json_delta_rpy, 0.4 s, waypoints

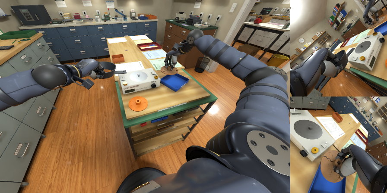R 570 -464 953, 0 0 -100, 99 10 0, 24, tips 16 27 124, 21 65 126, 4 66 126, -13 59 122, -27 61 109. L 599 -39 1005, 44 -30 -85, -56 65 -51, 0, tips 17 -41 122, 20 -54 125, 4 -48 122, -12 -48 122, -27 -52 109. Base. Head -28 46. Camera 121 -38 1287, 61 -33 -72, -47 -88 0

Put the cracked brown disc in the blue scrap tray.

{"right": {"position": {"x": -21.4, "y": -49.1, "z": -54.6}, "rotation": {"roll": -0.3, "pitch": 0.2, "yaw": -2.8}, "grip": 0.09, "thumb": {"thumb_x": 2.0, "thumb_y": 25.6, "thumb_z": -9.0}, "index": {"index_x": -0.9, "index_y": -16.0, "index_z": -5.0}, "middle": {"middle_x": 0.7, "middle_y": -10.2, "middle_z": -4.1}, "ring": {"ring_x": 0.0, "ring_y": 0.7, "ring_z": 0.0}, "little": {"little_x": -0.1, "little_y": -0.1, "little_z": 0.0}}, "left": {"position": {"x": 0.2, "y": 0.2, "z": 0.2}, "rotation": {"roll": 0.0, "pitch": -0.1, "yaw": 0.0}, "thumb": {"thumb_x": -3.3, "thumb_y": -37.1, "thumb_z": -23.0}, "index": {"index_x": -1.5, "index_y": 27.9, "index_z": -16.1}, "middle": {"middle_x": 2.0, "middle_y": 16.0, "middle_z": -11.9}, "ring": {"ring_x": 0.0, "ring_y": 0.2, "ring_z": -0.1}, "little": {"little_x": -0.4, "little_y": 0.6, "little_z": -0.2}}}
